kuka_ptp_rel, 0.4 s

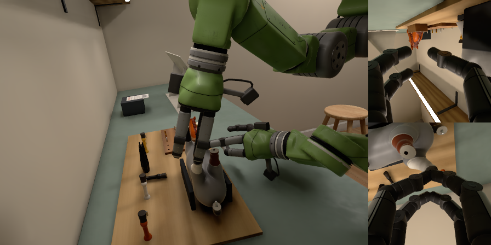R joints -16 20 51 49 124 132 77, 643 -69 159, 29 -6 -95, 37 93 6, 0, tips 18 -2 144, 18 6 145, -18 5 146, -18 -4 146. L joints -30 8 -5 97 74 -50 -142, 494 -214 80, 37 -90 -22, 93 36 7, 21, tips 18 4 145, 18 -33 147, -18 -33 146, -18 109 123. Torso joints 688. Base. Camera 733 260 359, -24 -89 -38, -94 31 -12

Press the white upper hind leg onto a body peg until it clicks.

R: PTP_REL {A1 -0.15, A2 0.71, A3 1.56, A4 -0.95, A5 -1.61, A6 2.24, A7 -1.58}
R: GRIP(36.5)
R: SET_thumb({thumb_x -0.2, thumb_y -35.2, thumb_z 12.7})
R: SET_index({index_x 0.0, index_y 44.0, index_z 20.9})
R: SET_middle({middle_x 0.0, middle_y 45.3, middle_z 21.3})
R: SET_ring({ring_x 0.0, ring_y -46.0, ring_z 21.5})
L: PTP_REL {A1 -0.03, A2 -0.06, A3 -0.04, A4 0.00, A5 0.08, A6 0.09, A7 -0.17}
L: GRIP(21.7)
SET_torso({t1 0.8})
